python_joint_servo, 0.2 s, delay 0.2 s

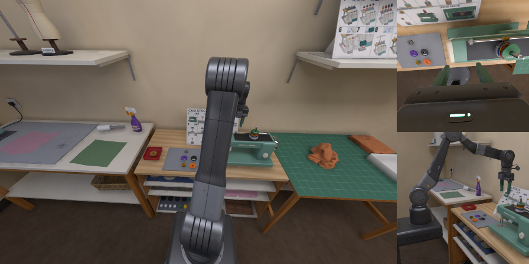R joints 11 38 67 0 76 -12, 598 -173 312, 0 0 -100, 2 -100 0, 63. Torso joints 482. Base. Camera -82 5 776, 79 5 -62, 7 -100 0
arm.servo_j([0.194, 0.658, 1.161, -0.003, 1.324, -0.215])
arm.gripper.move(0.063)
torso.move(0.482)
base.move(0.000, 0.000, 0.000)

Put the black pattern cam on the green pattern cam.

arm.servo_j([0.019, 0.616, 1.303, 0.002, 1.225, -0.041])
